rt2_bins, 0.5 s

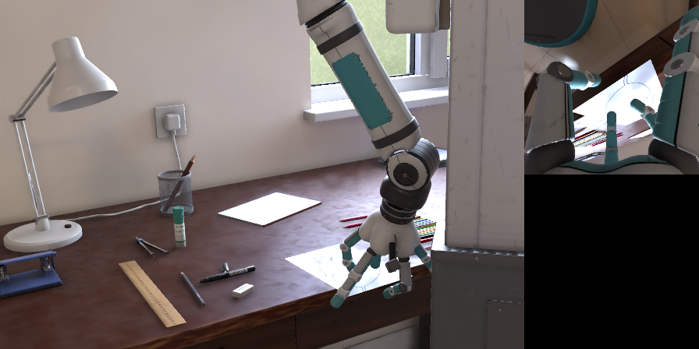R 89 261 8, 26 28 -92, 64 67 38, 64, tips 0 -39 141, 113 -36 129, 24 32 143, -24 33 143, -113 -36 129. Camera -1022 94 504, 92 31 -26, 31 -95 -4

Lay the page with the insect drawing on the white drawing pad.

0 142 142 121 139 117 128 178 128 131 124 128 128 128 124 122 122 132 123 122 128 128 128
